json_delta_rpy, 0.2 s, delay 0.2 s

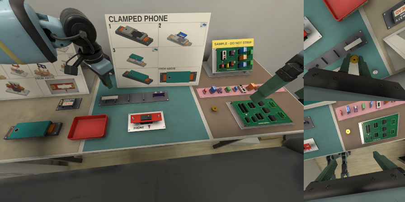R 329 -327 217, 0 0 -100, 0 -100 0, 110. L 537 149 87, 0 0 -100, 71 70 0, 24. Base. Camera 210 -7 415, 56 -6 -83, -10 -99 0

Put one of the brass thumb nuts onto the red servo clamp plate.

{"left": {"position": {"x": -27.6, "y": -17.9, "z": 0.2}, "rotation": {"roll": 0.1, "pitch": -0.2, "yaw": 19.5}, "grip": 0.00}}
